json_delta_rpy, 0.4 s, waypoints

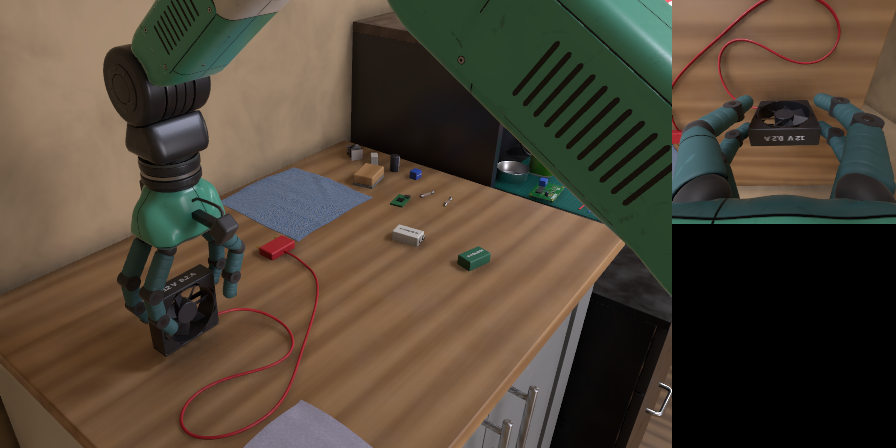R 641 -13 87, 0 0 -100, 0 100 0, 67, tips 18 -42 146, 18 41 147, -18 46 147, -18 -46 147. Camera 167 296 499, 56 -66 -50, -76 -65 1

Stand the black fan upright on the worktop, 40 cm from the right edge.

{"arm": {"position": {"x": 0.1, "y": 0.0, "z": 13.5}, "thumb": {"thumb_x": 0.0, "thumb_y": -0.2, "thumb_z": 0.0}, "index": {"index_x": 0.0, "index_y": 0.5, "index_z": 0.0}, "middle": {"middle_x": 0.0, "middle_y": -10.9, "middle_z": -1.3}, "ring": {"ring_x": 0.0, "ring_y": 10.3, "ring_z": -1.3}}}
